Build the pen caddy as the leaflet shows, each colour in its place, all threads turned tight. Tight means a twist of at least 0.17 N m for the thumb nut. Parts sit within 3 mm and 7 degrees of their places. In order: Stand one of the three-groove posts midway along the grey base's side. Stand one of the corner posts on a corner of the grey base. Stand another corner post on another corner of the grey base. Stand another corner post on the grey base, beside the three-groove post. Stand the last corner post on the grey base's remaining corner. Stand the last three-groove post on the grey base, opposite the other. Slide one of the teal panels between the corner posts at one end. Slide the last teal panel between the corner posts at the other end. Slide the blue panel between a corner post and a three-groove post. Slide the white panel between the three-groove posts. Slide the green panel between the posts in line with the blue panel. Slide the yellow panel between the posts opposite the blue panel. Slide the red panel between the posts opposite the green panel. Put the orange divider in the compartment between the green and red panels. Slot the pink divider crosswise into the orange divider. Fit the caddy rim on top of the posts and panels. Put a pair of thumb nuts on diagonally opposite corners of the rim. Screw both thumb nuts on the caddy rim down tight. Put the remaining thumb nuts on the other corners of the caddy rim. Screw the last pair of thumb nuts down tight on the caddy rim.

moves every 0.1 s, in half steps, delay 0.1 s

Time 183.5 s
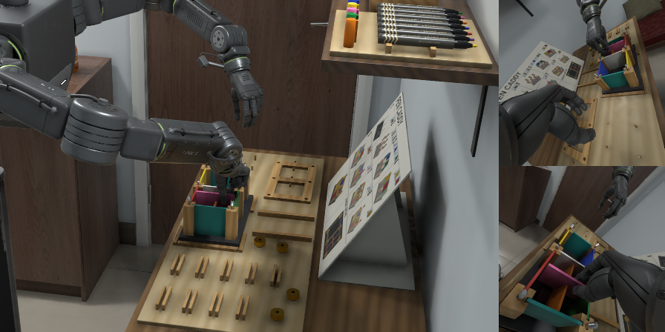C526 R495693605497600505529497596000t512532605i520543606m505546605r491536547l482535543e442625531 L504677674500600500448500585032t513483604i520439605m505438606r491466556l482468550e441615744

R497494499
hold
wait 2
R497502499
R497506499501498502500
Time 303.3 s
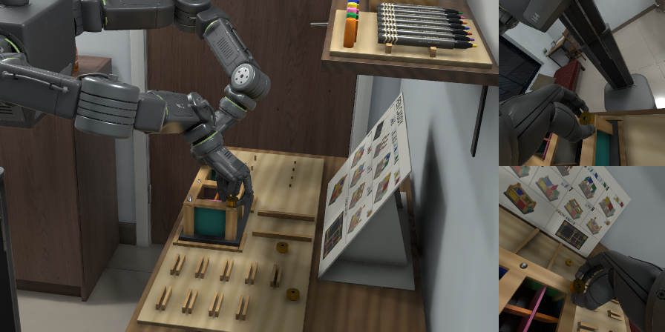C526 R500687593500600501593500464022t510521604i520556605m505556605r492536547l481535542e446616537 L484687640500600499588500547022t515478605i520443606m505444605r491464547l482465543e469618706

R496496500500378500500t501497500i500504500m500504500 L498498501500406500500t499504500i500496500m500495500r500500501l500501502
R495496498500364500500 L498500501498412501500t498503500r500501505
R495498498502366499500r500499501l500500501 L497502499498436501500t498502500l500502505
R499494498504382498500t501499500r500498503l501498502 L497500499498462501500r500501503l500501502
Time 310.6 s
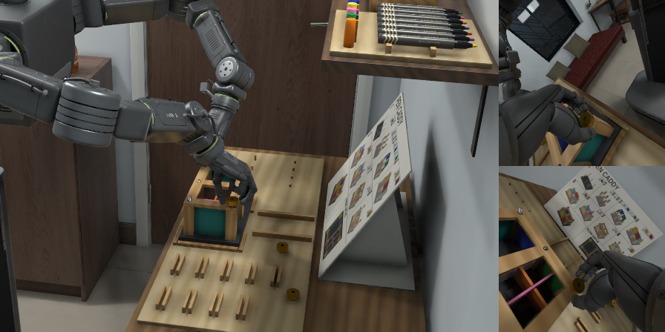C526 R500687592499600500599501516029t509519604i521560605m505561605r492534550l482534545e440616528 L484688640500600500547500588031t513482605i520439606m506439605r492467556l482467550e463614718

R498498501502496499500t502499501r500500502l501499503
Rl501499502
Rt501500500r500500502
R497500499500500500500r500500502l500500501
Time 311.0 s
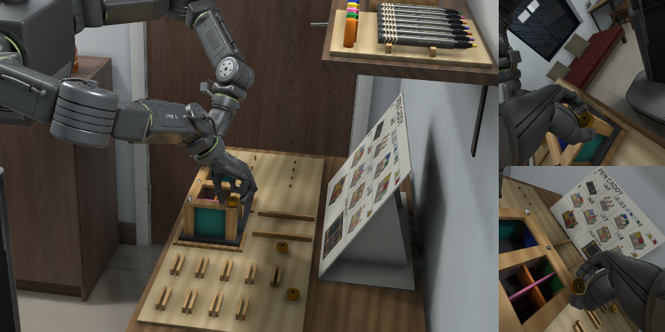C526 R500687593499600500598501521031t512517605i520561605m505561605r492534553l482532548e439616527 L484688640500600500547500588031t513482605i520439606m506439605r492467556l482467550e463614718

Rl500500501 Lt499495500i500506500m500505500
Rr500500502 L497500499
Rl500500501 Lt500495500i499506500m500505500
Lt500499500i499502500m500501500
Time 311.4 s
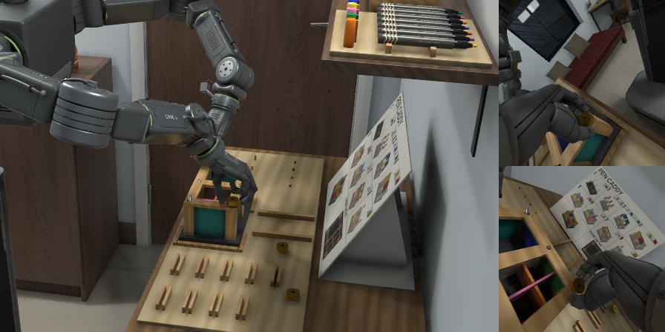C526 R500688593499600500598501521031t512517604i520561605m505561605r492534555l482532549e439616527 L484688640500600500547500588022t512479605i520444606m506443605r492467556l482467550e463614718

Rl500501501 L497500499500506500500t501488497i499507498m499505498r500499498l500500499
L498500501500518500500t502481494i499510497m499508497r500500497l500500498
L498498501500526500500t501486496i499507498m500506498l501500498
L497498499500532500500t501484495i499509497m500506498r500500498l501500498
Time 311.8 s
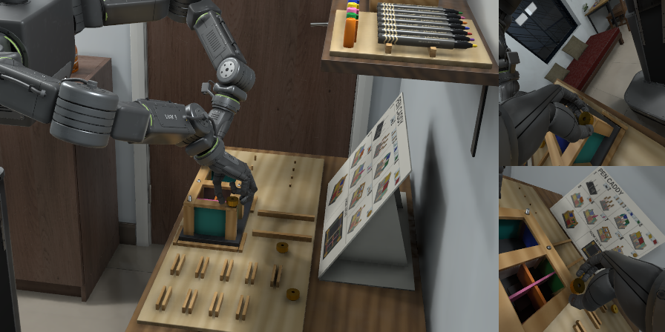C526 R500688593499600500598501521031t512517604i520561605m505561605r492534555l482533550e439616527 L484688640500600500551500586018t513476604i520446605m505446604r492466554l482467549e464615718

L497498499500534500500t501481493i498511496m500507497r500500498l501500498
L497498499500536500500t501479493m500507497r500500498
L497498499499536498500t500477491i498513496m500508496r500500498l500500498
L496498500499536498500t500474489i498515495m500510496r500500498e514504472
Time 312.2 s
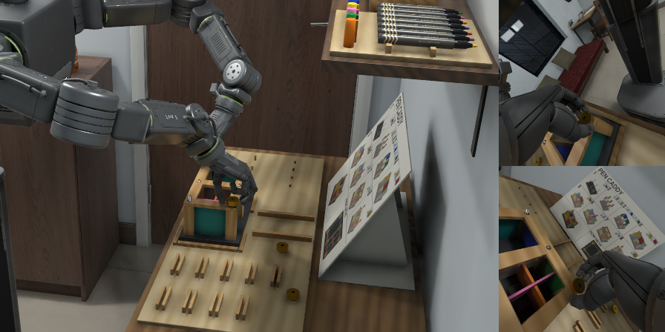C526 R500688593499600500598501521031t512517604i520561605m505561605r492534555l482533550e439616527 L484688640500600500567500575017t515476604i520445605m505447604r492467551l483467546e465617715

L496498500500532500500t499471487i498516494m500511495r500500498l500500498
L496498500502524499500t498472487r500500498
L496498502502518499500t496472487r500499498l500499498
L496498502500498500500i498517494m500509496
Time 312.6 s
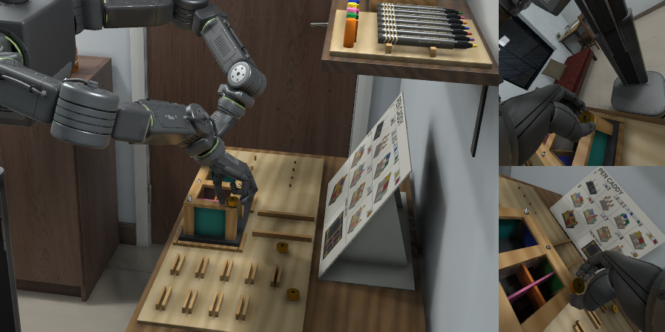C526 R500688592499600500598501521031t512517604i520561605m505561605r492534555l482533550e439616527 L485688640500600500578500563016t518475604i519445605m505448604r492467549l482467544e467617711

hold
Lt494472488r500499499l500499499
hold
Lt493472487
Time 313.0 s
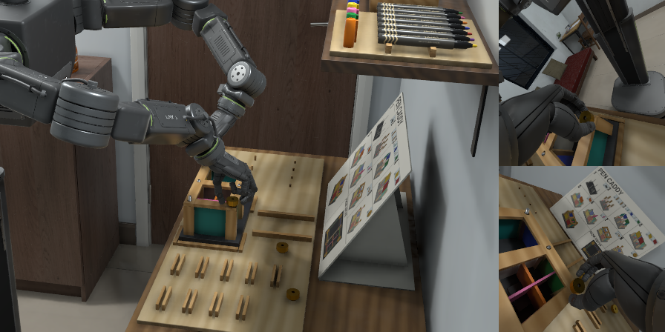C526 R500688592499600500598501521031t512517604i520561605m505561605r492534555l482533550e439616527 L485688640500600499577500564016t517475604i519445605m505448604r492465548l482465543e467617711

Lt497479492i499513496m500507497
Lt498492498i500505499m500503499
Lt500501500i500499500m500499500
Lt500501500i500499500
Lt499501500i500498500m500498500
Lt499501500i500498500m500497500
Lt498506500i500495500m500494500r500500501l500500501
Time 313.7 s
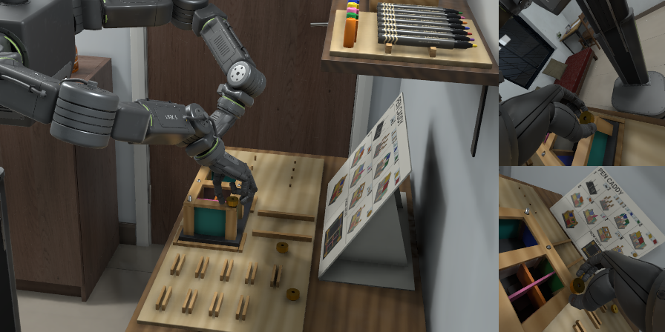C526 R500688592499600500598501521031t512517604i520561605m505561605r492534555l482533550e439616527 L484688640500600500577500564021t518478604i519443606m505446604r492465547l482465543e467617711

Lt496506500i500496500m501493501r500502503l501502502
Lt496504500i501498500m501496501r500501505l500502504
Ll500501503
Lr500500502l500501505
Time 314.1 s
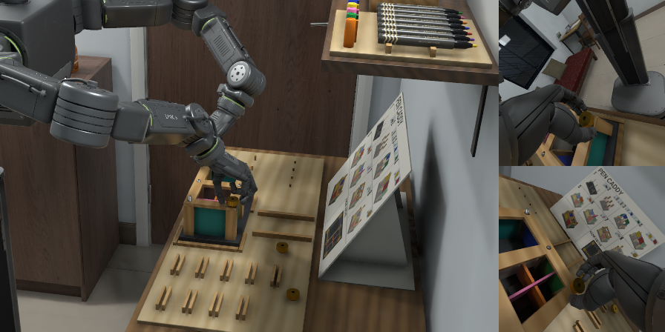C526 R500688593499600500598501521031t512517604i520561605m505561605r492534555l482533550e439616527 L484688640500600500577500564032t515483604i519438606m505439605r492467550l482467545e467617711

Lr500500502
Ll501501502
Lt499499500r500500502l500500501
hold
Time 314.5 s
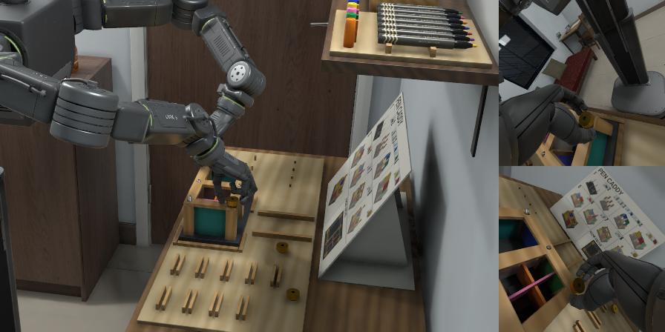C526 R500688593499600500598501521031t512517604i520561605m505561605r492534555l482533550e439616527 L484688640500600499577500564032t513483604i520439606m506439605r492466554l482468550e467617711

Lr500500502
hold
Rt500505500i500496500m501495500
hold
Ri500496500m500495500
Rt500504500i500496500m500497500
Rt501500500i500501500m499500500
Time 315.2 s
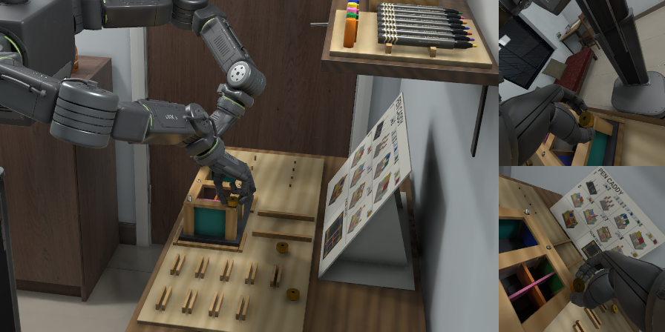C526 R500688592499600500598501521023t512521604i520558605m506556605r492534555l482533550e439616527 L484688640500600499577500564031t513483604i520439606m506439605r492466556l482468550e467617711

Rt501511497i499497499m500495498r500500499l500500499
Rt502517495i499494498m500492497r500500497l501500498
R498500501t501513496i499495499m500494498
Rt501514496i499495499m500493498l501500498
Rt501517495i499494499m499492497r500500498l500500498
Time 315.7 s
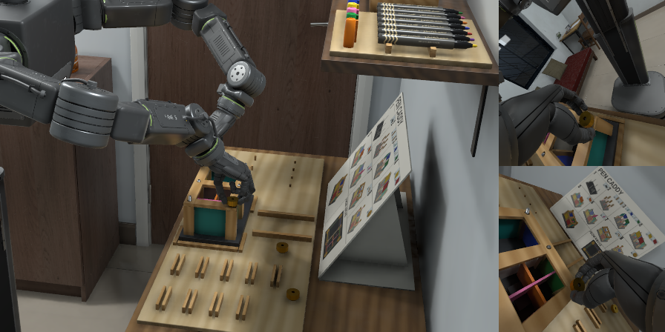C526 R500688592499600500598501521018t513524604i520555604m505555605r492534554l482533549e439616527 L484688640500600500577500564031t513483604i520439606m506439605r492466556l482468550e467617711

R500498500500506500500t502520493i499492498m499491496r500500498l500500498
R500498500500516500500t502521493m500491496r500500498l500500498
R500500500500526500500t503524491i499491497m500489496r500500498
R498500501500532500500t503527488i499489496m500488494r500500498l500501498
R498498501500536500500t504529487i498488496m499487494r500500498
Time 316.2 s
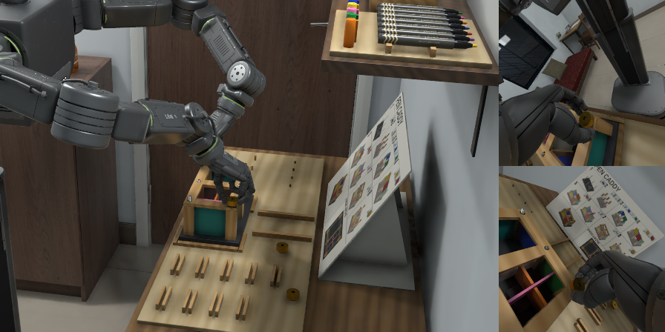C526 R500688592499600500599501514017t512524604i520554605m505554605r492534550l482533545e440617528 L484688640500600499577500564031t513483604i520439606m506439605r492466556l482468550e467617711

R500498500499536498500i498489496
R499498498499536498500r499501498l500501499
R499498498500536500500t508528487
R499498498500532500500e516500521
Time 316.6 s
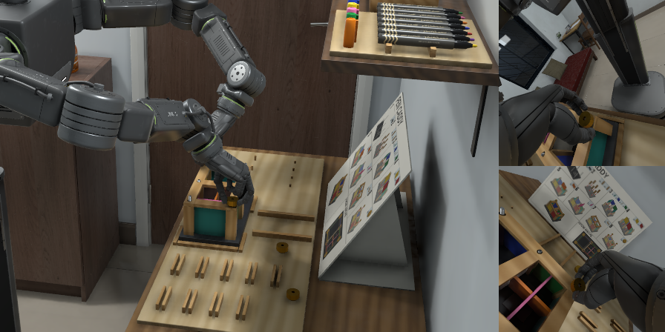C526 R500688593500600501600500494016t509525604i520554604m504554605r492534548l482534544e442618530 L484688640500600499577500564031t513483604i520439606m506439605r492466556l482468550e467617711

R499498498500526500500
R499498498500518500500
R497498499500494500500t512528487m500485493r500501499
hold
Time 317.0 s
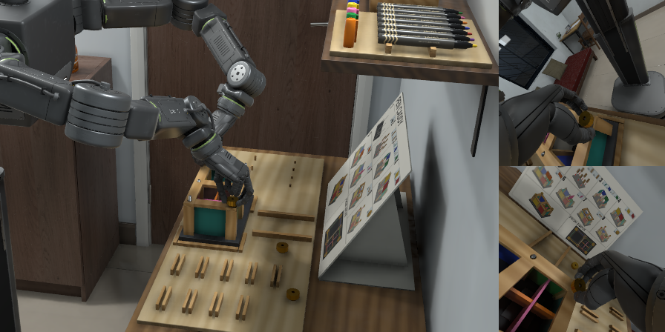C526 R500688593500600501598501481016t507525603i520553604m504555605r491535547l482535543e444618533 L484688640500600499577500564031t513483604i520439606m506439605r492466556l482468550e467618711

hold
Rt513528487r500501500
hold
Rt507516495i498494498m500491497
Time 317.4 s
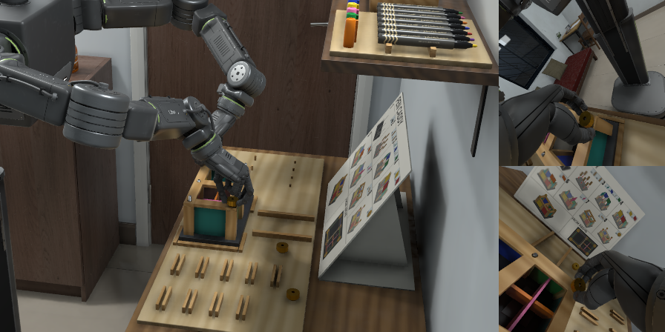C526 R500688593500600501599501485016t508525603i520553604m505555605r491536547l482535543e443618532 L484688640500600499577500564031t513483604i520439606m506439605r492466556l482468550e467618711

Rt500502500i500499500m500499500r500499500
Rt500499500i500501500m500501500
Rt500499500i500501500m500501500
R497500499t501499500i500502500m500502500
Rt501498500i500503500m500502500
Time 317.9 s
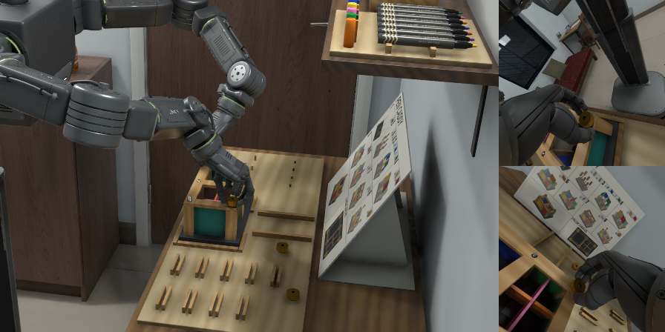C526 R500688593499600501599501484021t507523604i521555604m505557605r492535547l482535543e443618532 L484688640500600499577500564031t513483604i520439606m506439605r492466556l482468550e467618711

Rt503494500i500506500m500505500r500500501l500499502
Rt504495501i499506501m500503500r500499505l500499503
Ri499503501m500502500
Rl501498503
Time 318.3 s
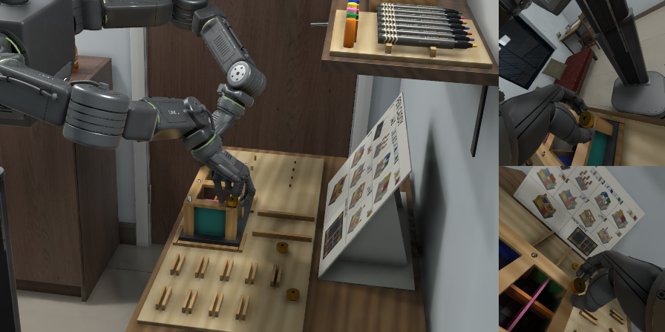C526 R500688593499600501599501484031t510518604i520562605m505561605r492534550l482534545e443618532 L484688640500600499577500564031t513483604i520439606m506439605r492466556l482468550e467618711

Rt501500500r500500502l501498503
Rt501500500r500500502
Rt501500500
Rr500500502
Rl500501501
hold
R497496499t500499500i500502500m500502500r500500501 L497496499t500502500i500498500m500498500
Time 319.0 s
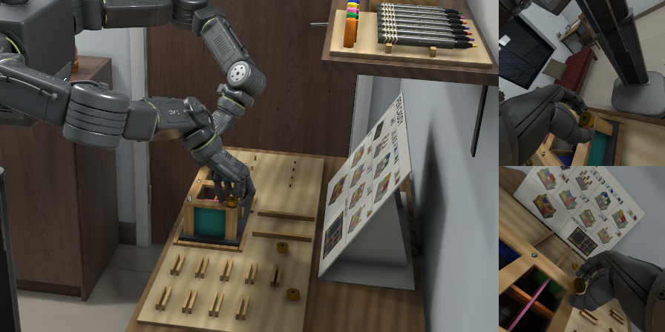C526 R500688593499600501599501484031t512517605i520561605m505561605r492534555l482532549e443618532 L484688640500600499577500564031t513483604i520439606m506439605r492466556l482468550e467618711

R500484496 L500478496
R504468489500498500500i500501500 L507456490500496500500i500499500
R511460480500496500500 L520452471500474500500
R518460468500494500500 L536462453500448500500e506480484
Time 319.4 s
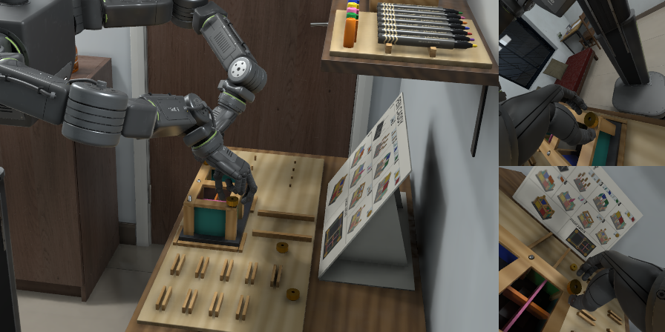C526 R500685592499600501599501485034t512516605i520563605m505563605r492534556l482533550e443617531 L485684639500600499576500565034t512484604i520437606m506437605r492466556l482468550e467616711

R530470449500490500500 L549478434500426500500e507480477
R542482433500484500500 L558490423500416500500e511484466
R548492421499482498500 L562496419500412500500e513482457
R552494415499482498500 L563496417499410498500e514472448
